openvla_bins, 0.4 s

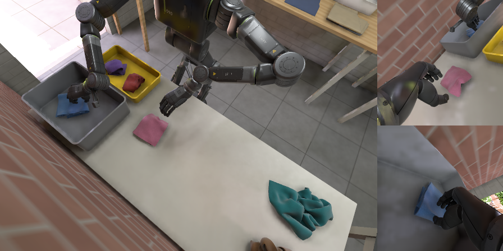R -561 -128 947, -34 25 91, -93 7 -36, 29, tips 15 25 124, 21 69 125, 4 69 125, -13 69 122, -28 72 109. L -89 -84 851, -28 51 81, 81 -32 49, 49, tips 15 -15 124, 21 -79 125, 4 -80 126, -13 -79 121, -27 -82 109. Base. Camera 892, 7 -42 -90

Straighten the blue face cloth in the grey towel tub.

130 129 130 129 136 127 111 128 124 128 128 133 128 128 133 128 128 133 128 128 133 128 128 128 128 128 128 128 132 128 128 128 128 128 128 128 128 128 128 128 128 128 128 128 128 128 128
